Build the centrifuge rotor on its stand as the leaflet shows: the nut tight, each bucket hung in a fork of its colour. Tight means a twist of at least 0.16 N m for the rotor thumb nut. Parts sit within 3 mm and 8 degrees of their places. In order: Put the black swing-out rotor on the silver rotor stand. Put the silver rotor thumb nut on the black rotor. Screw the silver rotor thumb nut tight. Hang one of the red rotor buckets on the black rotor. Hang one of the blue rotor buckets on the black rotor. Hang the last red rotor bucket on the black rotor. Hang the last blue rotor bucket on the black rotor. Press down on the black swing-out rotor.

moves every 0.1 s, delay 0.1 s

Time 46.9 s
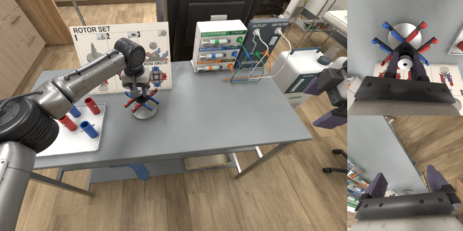C556 R591576310499600501477501403094e633518240 L467617359500600500401500513031e421571292

L500500500500514500500
hold
hold
L500500500500500500508
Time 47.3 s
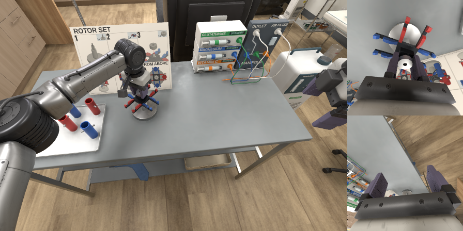C556 R591577310499600501477501403094e633519240 L467617359500600500410500544031e421571292

hold
hold
hold
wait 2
L500500500500496500500
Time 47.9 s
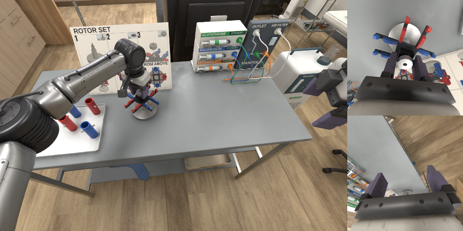C556 R591577310499600502477501403094e633519240 L467617359500600500410500544039e421571292

L500500500500477500500
L500500500500456500500
L500500500500445500500e499500499
L500500500500443500500
